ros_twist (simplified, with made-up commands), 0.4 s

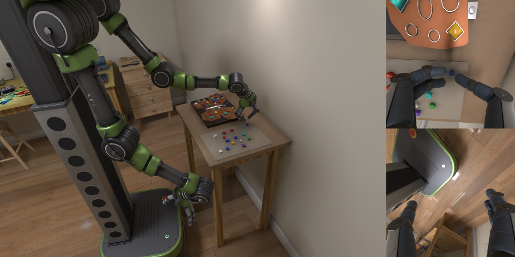R 257 -248 631, -29 8 -95, 73 -63 -28, 126, tips 0 -75 146, 12 74 147, -12 74 147. L 674 115 815, -3 0 -100, 99 14 -3, 14, tips 0 16 130, 12 -15 131, -12 -15 131. Base. Camera 329 -868 1505, 5 81 -58, 99 -12 -9

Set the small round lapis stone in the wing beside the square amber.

right_twist: {linear: {x: 0.000, y: 0.000, z: 0.000}, angular: {x: 0.00, y: 0.00, z: 0.00}}
right_gripper: {position: 0.126}
right_thumb: {thumb_x: 0.000, thumb_y: 0.000, thumb_z: 0.000}
right_index: {index_x: 0.000, index_y: 0.000, index_z: 0.000}
right_middle: {middle_x: 0.000, middle_y: 0.000, middle_z: 0.000}
left_twist: {linear: {x: 0.005, y: -0.021, z: -0.019}, angular: {x: 0.01, y: -0.04, z: -0.04}}
left_gripper: {position: 0.015}
left_thumb: {thumb_x: 0.000, thumb_y: 0.000, thumb_z: 0.000}
left_index: {index_x: 0.000, index_y: 0.000, index_z: 0.000}
left_middle: {middle_x: 0.000, middle_y: 0.000, middle_z: 0.000}
cmd_vel: {linear: {x: 0.000, y: 0.000}, angular: {z: 0.000}}
